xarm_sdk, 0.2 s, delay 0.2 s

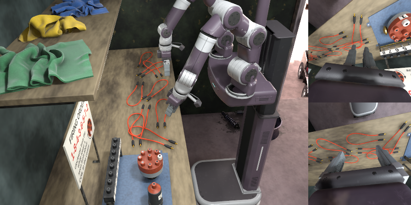R 377 -118 1100, 0 1 -100, 0 100 1, 94. L 384 233 1073, 30 -25 -92, 64 77 1, 24. Base. Camera 453 1207 1831, 0 -81 -58, -100 4 -6
right.set_servo_cartesian([377.4, -117.8, 1100.4, 179.6, 0.0, 180.0])
right.set_gripper_position(850)
left.set_servo_cartesian([384.4, 233.4, 1072.7, 179.5, 22.9, 139.8])
left.set_gripper_position(216)
base.move(0.0, 0.0, 0.0)

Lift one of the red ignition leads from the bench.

right.set_servo_cartesian([381.4, -141.4, 1051.3, 179.6, -0.2, 178.4])
right.set_gripper_position(210)
left.set_servo_cartesian([384.0, 233.2, 1072.9, 179.5, 22.9, 139.7])
base.move(-0.1, -0.1, 0.0)
